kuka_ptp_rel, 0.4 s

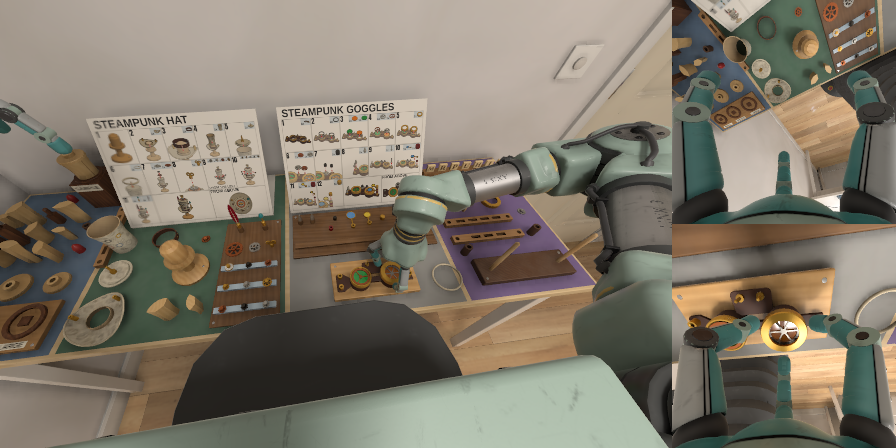R joints 89 45 -107 134 -132 93 10, 348 -184 864, 0 0 -100, -60 -80 0, 63, tips 0 -39 146, 35 20 146, -34 20 146. L joints -20 142 13 87 -70 96 -111, 451 419 1183, 0 0 -100, 0 -100 0, 142, tips 0 82 147, 71 -41 147, -71 -41 147. Torso joints 360. Base. Head -8 52. Camera 100 -10 1387, 61 -9 -79, -14 -99 0

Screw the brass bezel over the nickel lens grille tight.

R: PTP_REL {A1 6.52, A2 -2.15, A3 -8.81, A4 0.01, A5 3.37, A6 -8.33, A7 -41.61}
R: GRIP(62.3)
L: PTP_REL {A1 -0.05, A2 -0.09, A3 0.00, A4 0.17, A5 -0.02, A6 -0.23, A7 0.20}
SET_torso({t1 1.3})
